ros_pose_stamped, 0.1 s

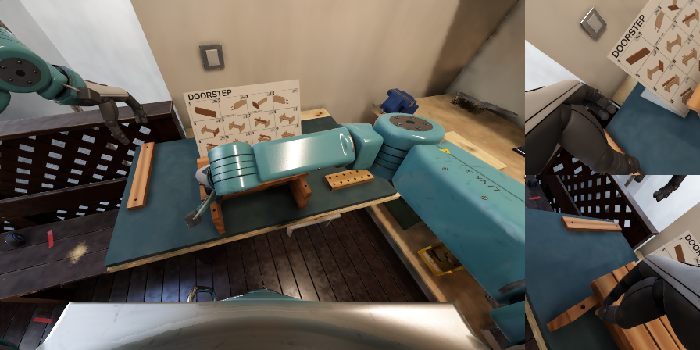R 353 120 184, 0 -1 -100, 77 64 -1, 0, tips 15 38 125, 16 56 126, 7 44 64. L 494 337 297, 0 0 -100, -100 5 0, 72, tips 15 -3 124, 21 -90 125, 4 -90 125. Base. Head 0 52. Camera 114 0 580, 62 0 -78, 0 -100 0
right_pose: {position: {x: 0.3533, y: 0.1201, z: 0.1837}, orientation: {x: -0.422, y: -0.907, z: 0.004, w: 0.001}}
right_gripper: {position: 0.0000}
right_thumb: {thumb_x: 0.0154, thumb_y: 0.0384, thumb_z: 0.1245}
right_index: {index_x: 0.0162, index_y: 0.0565, index_z: 0.1256}
right_middle: {middle_x: 0.0066, middle_y: 0.0439, middle_z: 0.0643}
left_pose: {position: {x: 0.4943, y: 0.3372, z: 0.2966}, orientation: {x: -0.689, y: 0.725, z: -0.001, w: 0.000}}
left_gripper: {position: 0.0716}
left_thumb: {thumb_x: 0.0154, thumb_y: -0.0034, thumb_z: 0.1242}
left_index: {index_x: 0.0215, index_y: -0.0899, index_z: 0.1254}
left_middle: {middle_x: 0.0042, middle_y: -0.0902, middle_z: 0.1254}
base: {forward: 0.0000, left: 0.0000, turn_left: 0.000}
head: {pan: -0.002, tilt: 0.899}

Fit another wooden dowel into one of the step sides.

right_pose: {position: {x: 0.3513, y: 0.1252, z: 0.1747}, orientation: {x: -0.422, y: -0.907, z: 0.002, w: 0.001}}
right_thumb: {thumb_x: 0.0163, thumb_y: 0.0458, thumb_z: 0.1223}
right_index: {index_x: 0.0171, index_y: 0.0497, index_z: 0.1230}
right_middle: {middle_x: 0.0066, middle_y: 0.0439, middle_z: 0.0641}
left_pose: {position: {x: 0.4945, y: 0.3367, z: 0.2966}, orientation: {x: -0.689, y: 0.725, z: -0.001, w: 0.000}}
left_gripper: {position: 0.0714}
left_thumb: {thumb_x: 0.0155, thumb_y: -0.0034, thumb_z: 0.1242}
left_index: {index_x: 0.0214, index_y: -0.0901, index_z: 0.1253}
left_middle: {middle_x: 0.0042, middle_y: -0.0904, middle_z: 0.1255}
head: {pan: 0.000, tilt: 0.897}
